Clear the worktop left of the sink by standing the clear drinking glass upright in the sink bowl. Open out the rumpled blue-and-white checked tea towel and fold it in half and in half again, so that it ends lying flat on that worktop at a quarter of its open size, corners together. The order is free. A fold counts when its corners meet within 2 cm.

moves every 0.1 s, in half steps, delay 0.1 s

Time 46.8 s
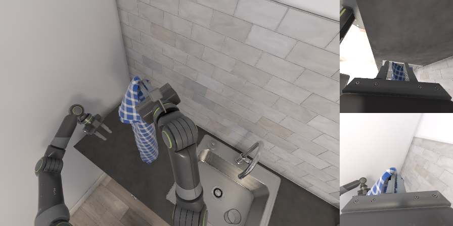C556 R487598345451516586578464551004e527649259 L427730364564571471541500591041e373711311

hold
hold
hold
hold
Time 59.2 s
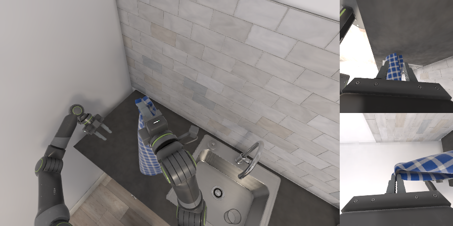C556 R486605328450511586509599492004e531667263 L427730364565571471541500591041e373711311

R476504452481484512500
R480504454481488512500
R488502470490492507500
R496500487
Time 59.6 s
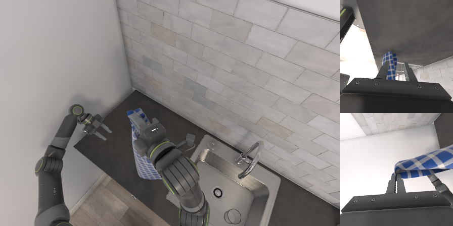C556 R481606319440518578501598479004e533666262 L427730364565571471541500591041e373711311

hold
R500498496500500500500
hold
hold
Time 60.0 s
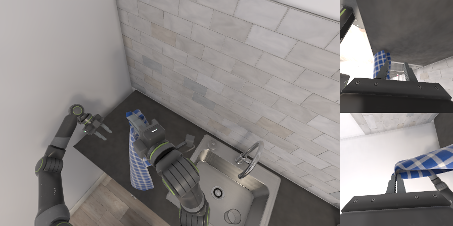C556 R481607319439518578501598479004e533666262 L427730364565571471541500591041e373711311

R502498495
hold
hold
hold
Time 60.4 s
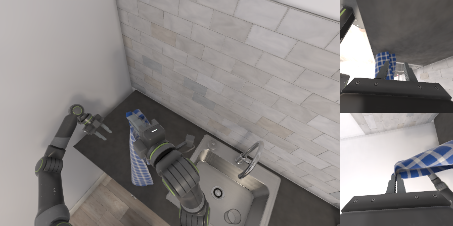C556 R481607319439518578501598479004e533666262 L427730364565571471541500591041e373711311

hold
hold
hold
hold
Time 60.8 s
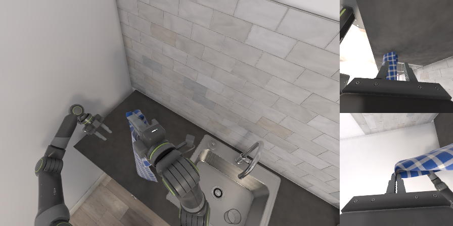C556 R481607319439518578501598479004e533666262 L427730364565571471541500591041e373711311

hold
hold
hold
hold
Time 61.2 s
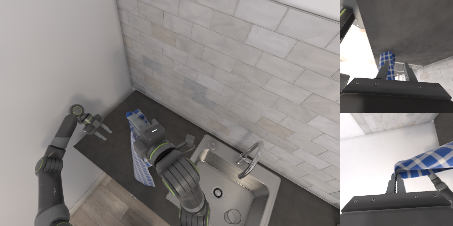C556 R481607319439518578501598479004e533666262 L427730364564571471541500591041e373711311

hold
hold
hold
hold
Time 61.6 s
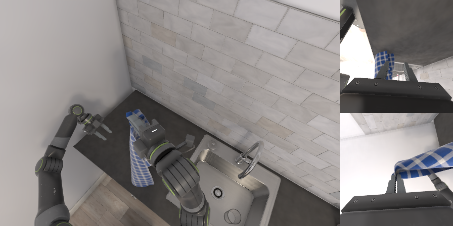C556 R481607319439518578501598479004e533666262 L427730364564571471541500591041e373711311

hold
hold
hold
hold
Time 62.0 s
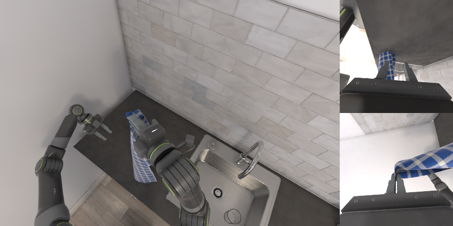C556 R481607319439518578501598479004e533666262 L427730364565571471541500591041e373711311

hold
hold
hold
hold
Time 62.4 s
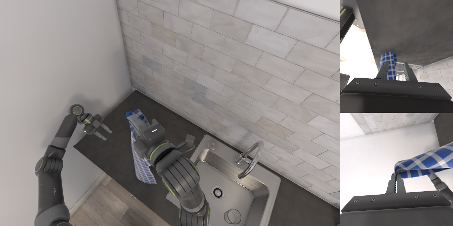C556 R481607319439518578501598479004e533666262 L427730364565571471541500591041e373711311

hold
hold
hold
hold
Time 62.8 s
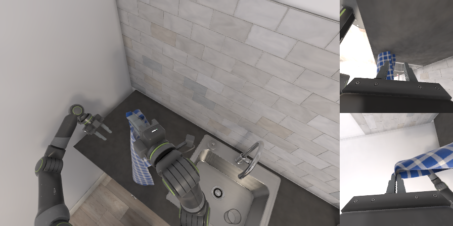C556 R481607319439518578501598479004e533666262 L427730364565571471541500591041e373711311

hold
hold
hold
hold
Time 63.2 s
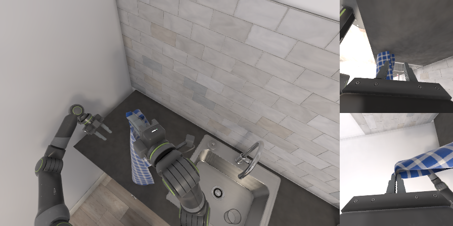C556 R481607319439518578501598479004e533666262 L427730364565571471541500591041e373711311

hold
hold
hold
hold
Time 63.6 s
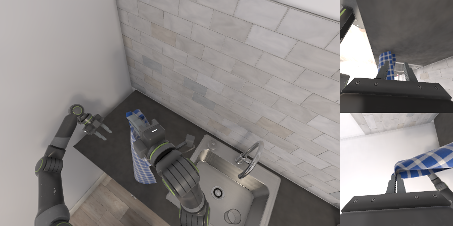C556 R481607319439518578501598479004e533666262 L427730364565571471541500591041e373711311

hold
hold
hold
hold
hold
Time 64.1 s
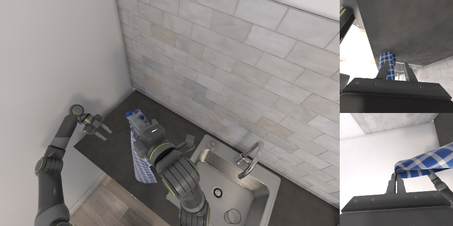C556 R481607319439518578501598479004e533666262 L427730364565571471541500591041e373711311

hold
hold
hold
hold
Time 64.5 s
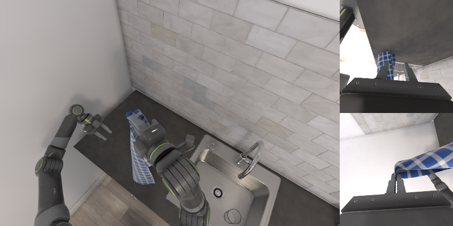C556 R481607319439518578501598479004e533666262 L427730364565571471541500591041e373711311

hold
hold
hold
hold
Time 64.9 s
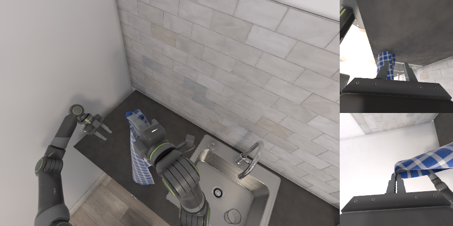C556 R481607319439518578501598479004e533666262 L427730364565571471541500591041e373711311

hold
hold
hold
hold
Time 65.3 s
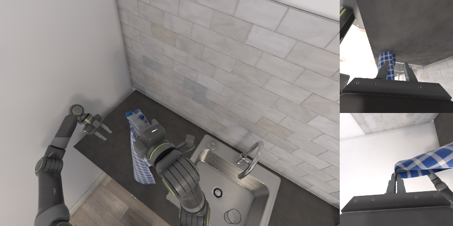C556 R481607319439518578501598479004e533666262 L427730364565571471541500591041e373711311

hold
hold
R506490495491502513500
R512480492483506524500
R515478490480506528500
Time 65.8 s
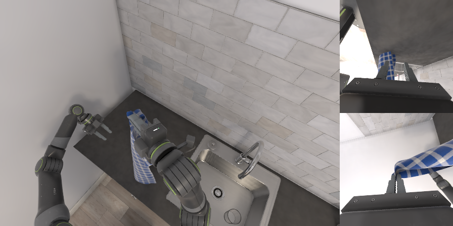C556 R482605319439517578494596474004e534665262 L427730364565571471541500591041e373711311

R515480490480506528500
R515484490479506526500
R513488491479506526500
R510492493480506528500
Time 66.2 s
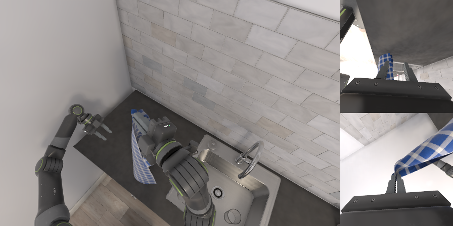C556 R485602318439518578474588460004e537661260 L427730364564571471541500591041e373711311

R508494494480506528500
R508496494480506528500
R507496492480506528500
R507498492480506528500
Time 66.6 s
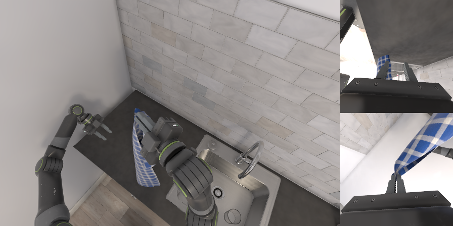C556 R487601317439517578455573448004e538660260 L427730364565571471541500591041e373711311

R507498492479506526500
R508496494479506526500
R508496494480506528500
R507498492480506528500
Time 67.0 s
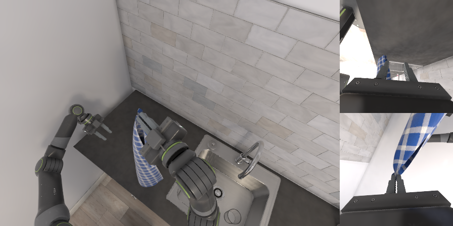C556 R488601317440517578439552441004e539660259 L427730364565571471541500591041e373711311

R507498492479506526500
R507498492479506526500
R507498492480506528500
R510498493480506528500
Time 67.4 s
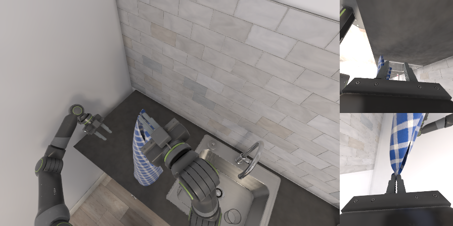C556 R490601316440518578427528437004e541660259 L427730364565571471541500591041e373711311

R510498493480504528500
R508498494480506528500
R507498492479506526500
R507498492481506525500
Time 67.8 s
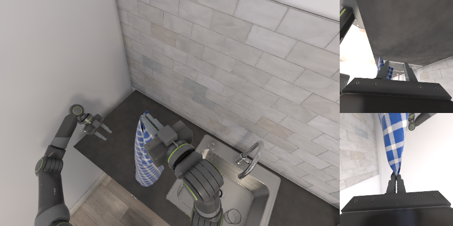C556 R491601316439517578421502438004e542660259 L427730364564571471541500591041e373711311

R507496492480506528500
R507498492480506528500
R507498492481506525500
R506498495489502514500
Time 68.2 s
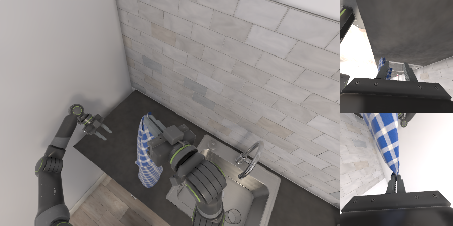C556 R493600315440517578421476444004e543660258 L427730364565571471541500591041e373711311

hold
hold
hold
hold
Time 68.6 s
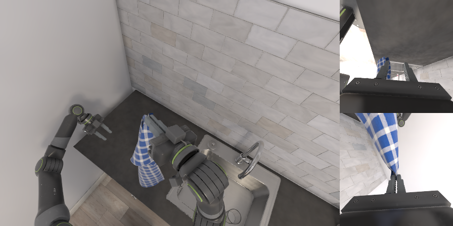C556 R493600315439517577422472445004e544660258 L427730364565571471541500591041e373711311

hold
hold
hold
hold
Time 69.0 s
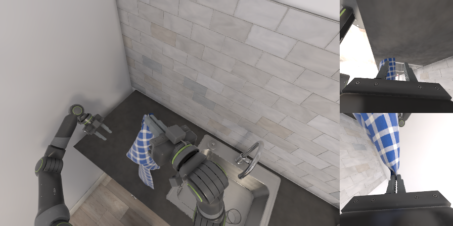C556 R493600315439517577422472445004e544660258 L427730364565571471541500591041e373711311

hold
hold
hold
hold
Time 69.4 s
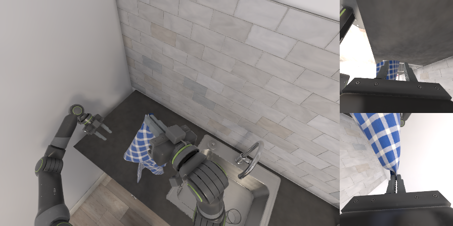C556 R493600315439517577422472445004e544660258 L427730364565571471541500591041e373711311

hold
hold
hold
hold
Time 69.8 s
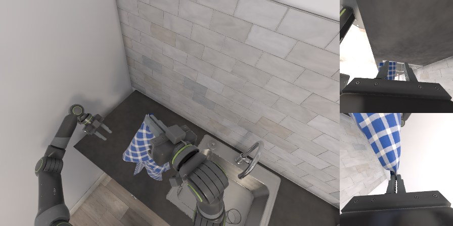C556 R493600315439517577422472445004e544660258 L427730364565571471541500591041e373711311

hold
hold
hold
R504516503
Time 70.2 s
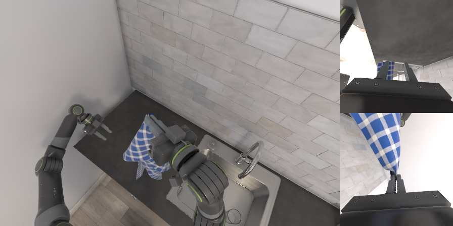C556 R493600315439517577422472445004e544660258 L427730364565571471541500591041e373711311

R506534513500502500500
R511538528502504499500
R512532539505504497500
R516526546506506495500
